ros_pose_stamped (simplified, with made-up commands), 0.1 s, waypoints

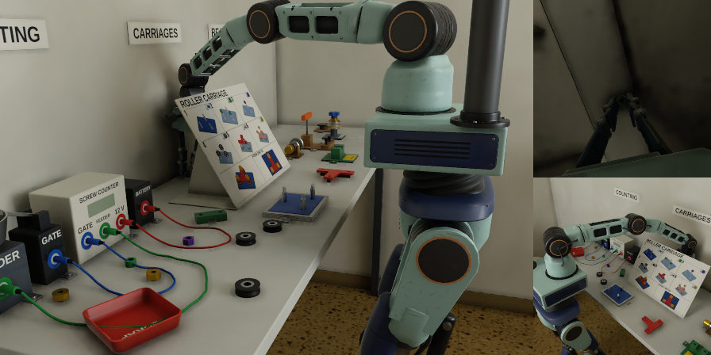R 698 -270 826, 14 0 -99, 99 0 14, 20. Base. Camera -36 994 1206, 34 -90 -28, -94 -35 -3
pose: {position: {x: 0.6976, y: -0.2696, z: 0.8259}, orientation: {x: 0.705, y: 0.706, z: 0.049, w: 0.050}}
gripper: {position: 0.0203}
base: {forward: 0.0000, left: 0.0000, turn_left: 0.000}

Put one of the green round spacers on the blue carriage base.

pose: {position: {x: 0.6966, y: -0.2691, z: 0.8324}, orientation: {x: 0.705, y: 0.705, z: 0.049, w: 0.051}}
gripper: {position: 0.0125}
base: {forward: 0.0005, left: 0.0001, turn_left: -0.001}
